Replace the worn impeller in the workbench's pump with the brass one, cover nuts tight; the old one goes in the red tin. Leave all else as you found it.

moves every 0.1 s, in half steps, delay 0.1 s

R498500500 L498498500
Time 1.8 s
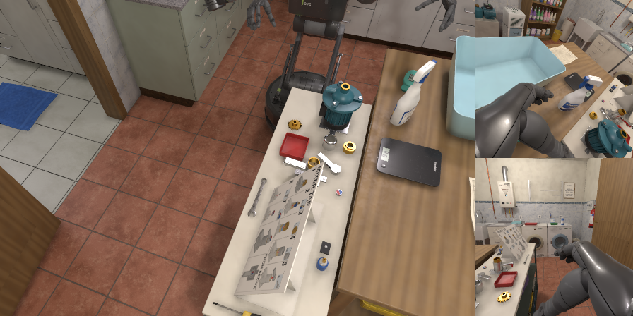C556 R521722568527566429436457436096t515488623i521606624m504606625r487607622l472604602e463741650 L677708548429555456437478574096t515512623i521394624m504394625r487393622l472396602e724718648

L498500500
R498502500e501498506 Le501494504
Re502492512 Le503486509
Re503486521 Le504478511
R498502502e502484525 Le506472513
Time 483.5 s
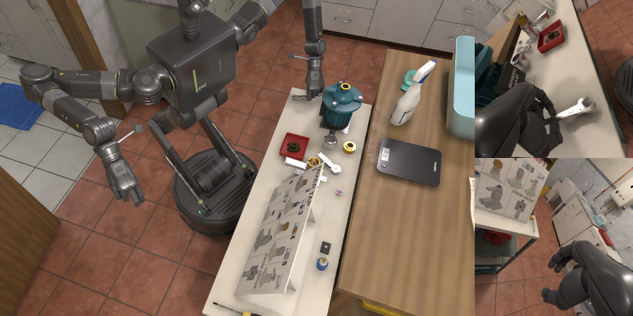C556 R411734376499599484555488417035t515522625i524572626m506572625r490540566l479539560e337686452 L569792529500600503500497600001t517465606i519443610m507455563r490457556l478458551e558675585

L502506498
L502512498
L502512498
hold
hold
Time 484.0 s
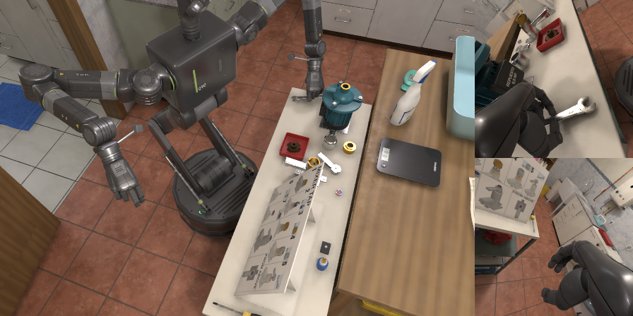C556 R412734376499599484555488417035t515522625i524572626m506572625r490540566l479539560e337686452 L570793529500600503500497600001t517465606i519443610m507455563r490457556l478458551e558677585

hold
L500502498
L500506498
hold
hold
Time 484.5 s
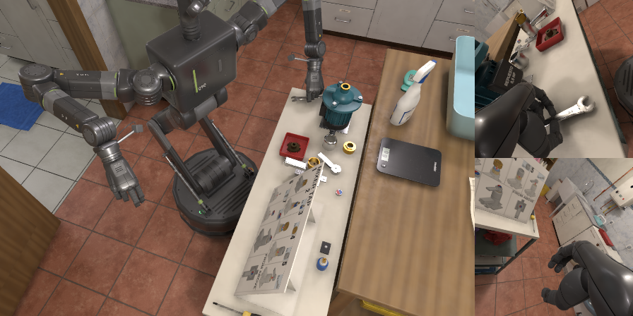C556 R412734376499599484555488417035t515522625i524572626m506572625r490540566l479539560e337686452 L569794529499600503500497600001t517465606i519443610m507455563r490457556l478458551e559678585

L502500498502500498500
hold
hold
Lt503494497i501508495
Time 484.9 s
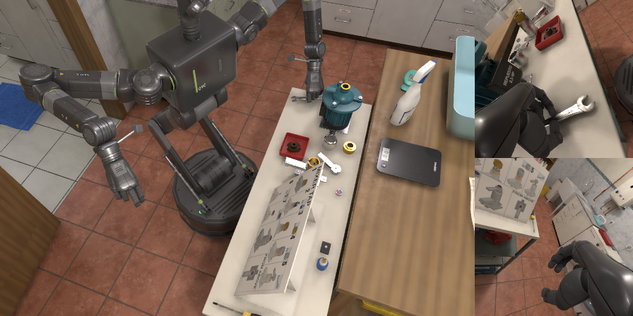C556 R412734376499599484555488417035t515522625i524572626m506572625r490540566l479539560e337686452 L570795529500600504500496600001t517465606i519443610m507455563r490457556l478458551e559678585

L500500498
L500504498
L500506498
hold
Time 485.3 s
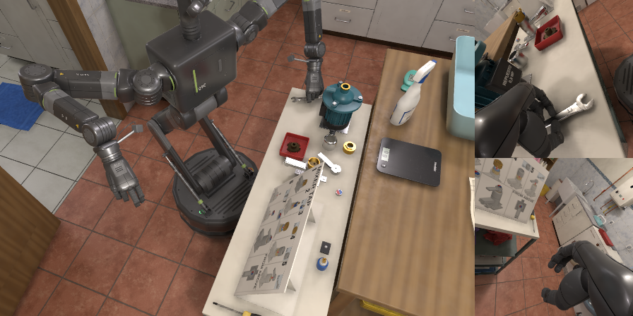C556 R412734376499599484555488417035t515522625i524572626m506572625r490540566l479539560e337686452 L569795529500600504500496600002t519466606i519443609m507455563r490457556l478458551e559678585

hold
hold
L502494498
L502490498
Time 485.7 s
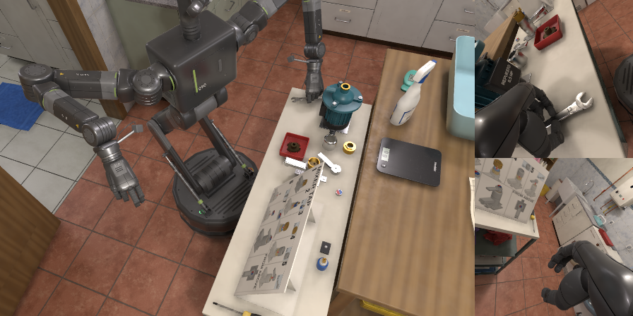C556 R412734376499599484555488417035t515522625i524572626m506572625r490540566l479539560e337686452 L569795529500600504500496600002t519466606i519443609m507455563r490457556l478458551e559679585

L502484498
L500482498
hold
hold
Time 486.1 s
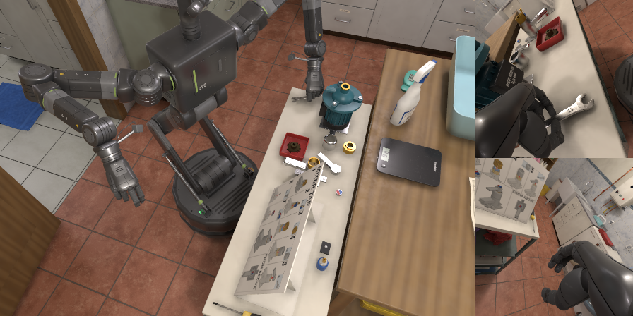C556 R412734376499599484555488417035t515522625i524572626m506572625r490540566l479539560e337686452 L570793529500600504500496600002t519466606i519443609m507455563r490457556l478458551e558676585

L500498500
Lt499493497
hold
L502486498500496500500
L502460498500490500500
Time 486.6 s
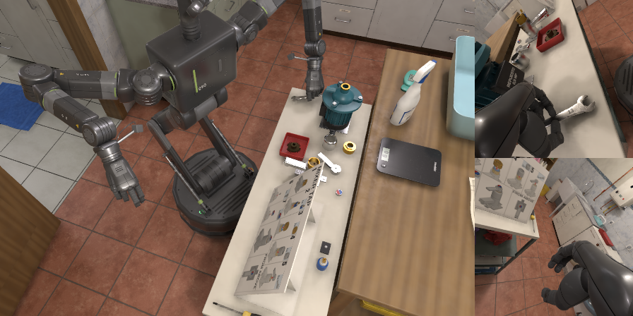C556 R412734376499599484555488417035t515522625i524572626m506572625r490540566l479539560e337686452 L569793529500600504500496600002t518466607i519443609m507455563r490457556l478458551e558676585

L504434499500480500500
L504414501498470500500
L510410504496460501500
L517410509494450501500
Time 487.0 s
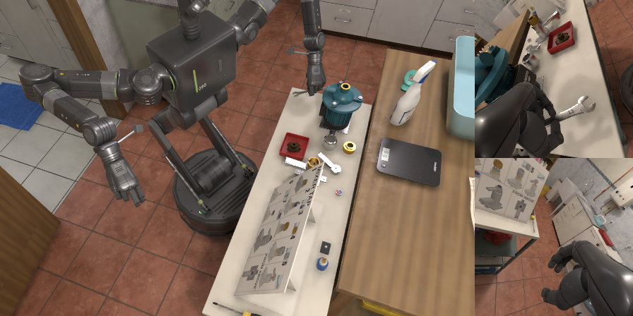C556 R412734376499599484555488417035t515522625i524572626m506572625r490540566l479539560e337686452 L570782530500600503489497599002t518466607i519443609m507455563r490457556l478458551e552667586

L524422514491440503500
L530434517489436502500
L534444517487434504500
L536450518489434506500
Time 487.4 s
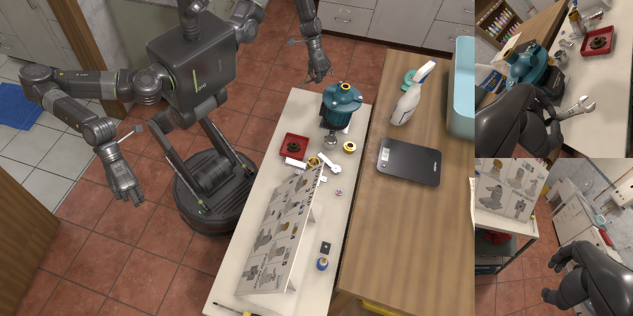C556 R411734376499599484555488417035t515522625i524572626m506572625r490540566l479539560e337686451 L573767532499600498454502589002t518466607i519444609m507455563r490457556l478458551e538657591

L540454516489434506500
L546458513491436507500
L555462509493444505500
L560472503495454503500e502504500
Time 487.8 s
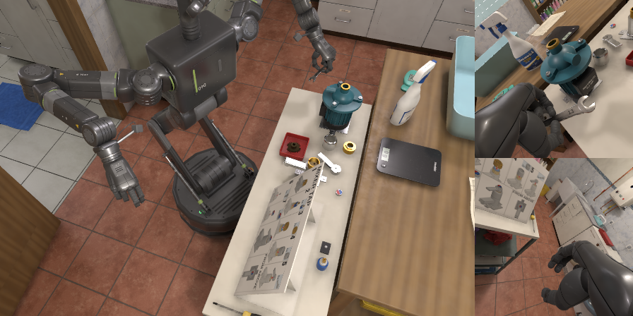C556 R411734376499599484555488417035t515522625i524572626m506572625r490540566l479539560e337686451 L581758535498599489421505561002t518466607i519444609m507455563r490457556l478458551e527658598

L563480498498464502500e517508497
L564488494498472502500
L562490494500476500500
L558492493500478500500
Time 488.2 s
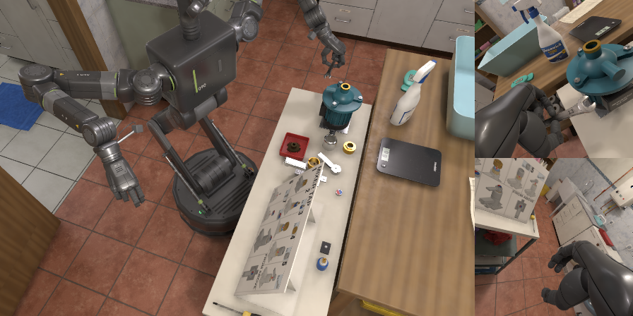C556 R412734376499599484555488417035t515522625i524572626m506572625r490540566l479539560e337686451 L592754535499599486408505538002t518466607i519444609m507455563r490457556l478458551e530659597

L543494495500484500500
L525496496500492500500
hold
L500498498
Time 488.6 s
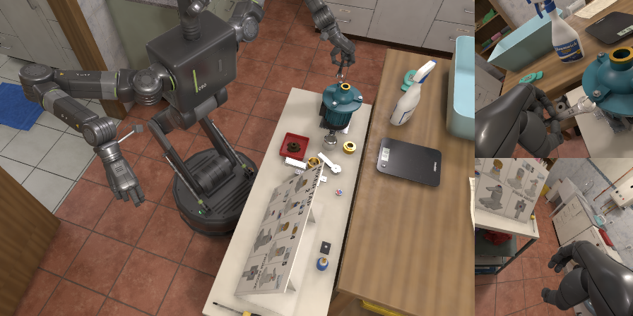C556 R412734376499599484555488417035t515522625i524572626m506572625r490540566l479539560e337686451 L600753535500599486404504528002t518466607i519444609m507455563r490457556l478458551e535661596

hold
L500500498500498500500
L499508492497492508500
L498518488492486515500
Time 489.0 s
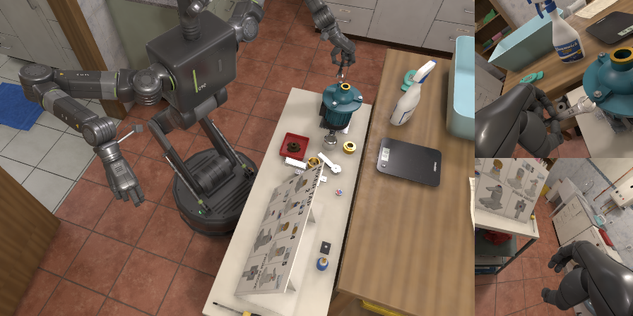C556 R411734376499599484555488417035t515522625i524572626m506572625r490540566l479539560e337686452 L600753535501599486404505528002t518466607i519444609m507455563r490457556l478458551e535662597

L498520488494488515500
L502516490
L501510494500498502500
hold
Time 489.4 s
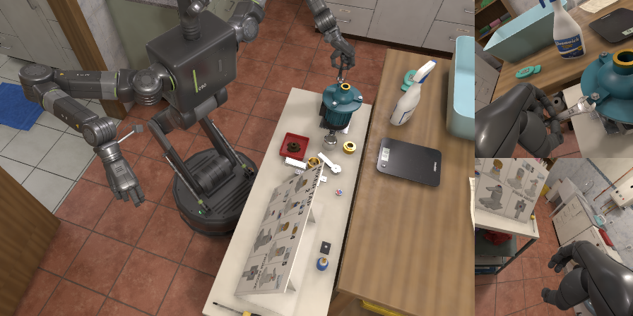C556 R412734376499599484555488417035t515522625i524572626m506572625r490540566l479539560e337686451 L600757533494598482402498521002t518466607i519444609m507455563r490457556l478458551e538663596

hold
hold
hold
L502498498501500504500
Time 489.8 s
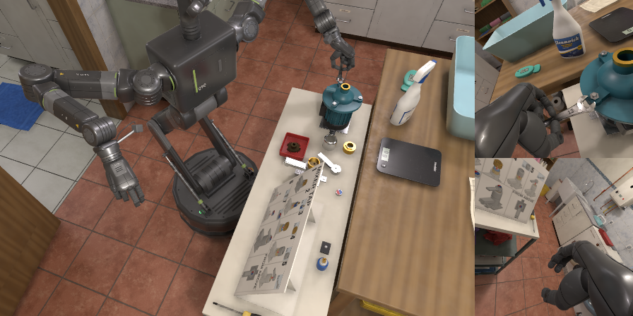C556 R411734376499599484555488417035t515522625i524572626m506572625r490540566l479539560e337686452 L600757533494598482402498521002t518466607i519444609m507455563r490457556l478458551e538664596

L501498496501502506500
L501498494501502506500
hold
L503498494
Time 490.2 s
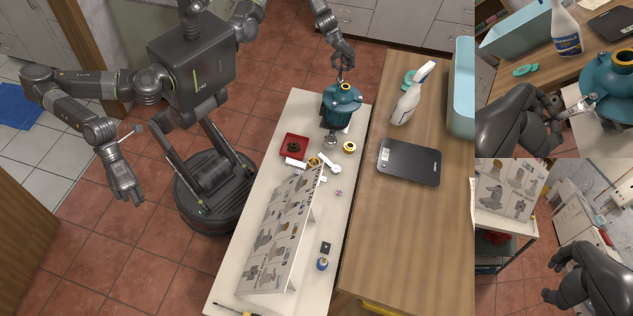C556 R412734376499599484555488417035t515522625i524572626m506572625r490540566l479539560e337686451 L599757532491598482403495522002t518466607i519444609m507455563r490457556l478458551e539662594

hold
hold
L503500496
L505500495500502500500
L507498495500506500500
